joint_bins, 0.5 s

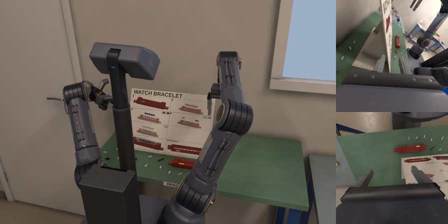R joints 6 1 22 80 -20 104 12, 365 -256 282, 0 0 -100, 0 100 0, 110. L joints 16 36 -15 64 47 113 83, 485 267 173, -16 -92 -36, -91 0 41, 39. Torso joints 484. Base. Camera -766 -379 887, 84 27 -47, 29 -96 -3

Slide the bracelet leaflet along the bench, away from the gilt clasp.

128 128 128 126 128 129 128 255 143 140 160 111 127 126 163 90 126 128 128 128
